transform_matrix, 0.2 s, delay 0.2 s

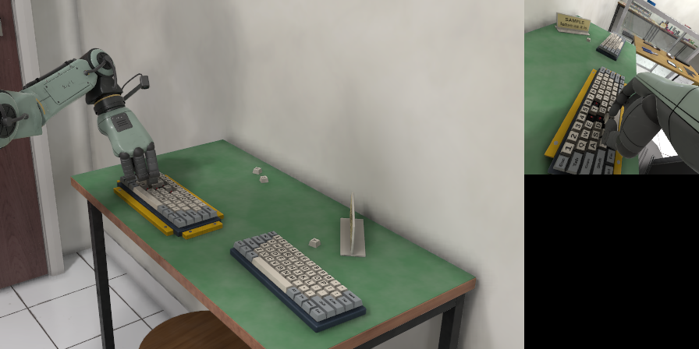R 356 298 42, 17 7 -98, 42 -91 0, 1, tips 22 40 129, 25 68 131, 8 52 80, -13 50 71. Base. Camera 506 -1043 650, 6 91 -41, 100 -7 1
matrix: 0.895 0.415 0.166 0.356 0.408 -0.910 0.074 0.298 0.181 0.002 -0.983 0.042; gripper: 0.001; thumb: 0.022 0.040 0.129; index: 0.025 0.068 0.131; middle: 0.008 0.052 0.080; ring: -0.013 0.050 0.071
base: 0.000 0.000 0.000

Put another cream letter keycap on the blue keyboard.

matrix: 0.900 0.410 0.152 0.353 0.403 -0.912 0.074 0.299 0.169 -0.005 -0.986 0.040; gripper: 0.000; thumb: 0.022 0.043 0.127; index: 0.025 0.065 0.129; middle: 0.008 0.053 0.079; ring: -0.013 0.051 0.070
